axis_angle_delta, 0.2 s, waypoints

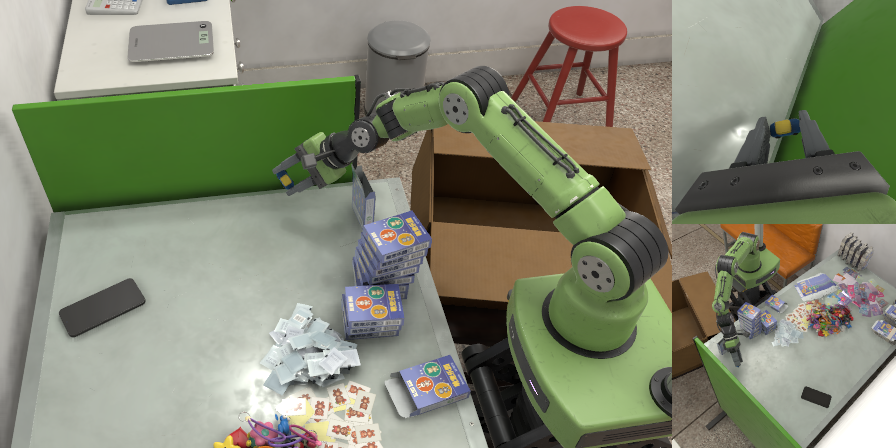R 467 -463 861, 69 -27 -67, 44 -58 68, 42. Camera 545 588 1836, -12 -68 -73, -99 16 1

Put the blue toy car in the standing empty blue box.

position: -1.4 0.2 1.3; rotation: -0.55 0.23 0.80 18.7; gripper: 3.4
